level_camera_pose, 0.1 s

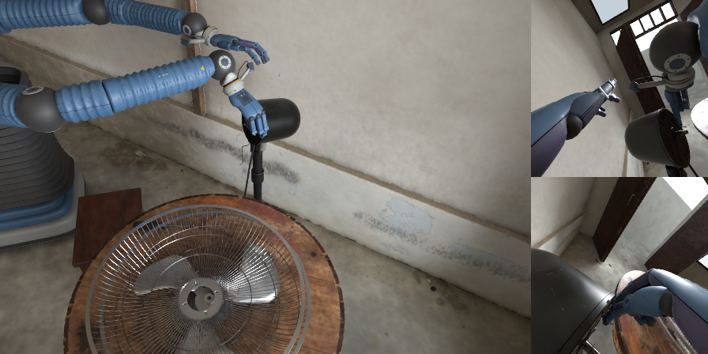R 11 767 918, 20 98 4, 62 -9 -78, 4, tips 17 28 144, 16 59 142, 6 35 81, -9 31 70. L -55 678 1114, 43 72 -54, -79 59 17, 0, tips 62 -120 84, 33 -128 136, -18 -139 134, -20 -125 135. Camera 1616, 3 73 68, 100 -5 0
R503692479520598504562491422004t500500500i500500500m500500500r500500500 L486669529543572446421559517000t500500500i500500500m500500500r500500500

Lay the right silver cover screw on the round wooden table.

R503692480520598504562491422003t499496498i499499500m500499500 Lt500499500m498503501r502498499
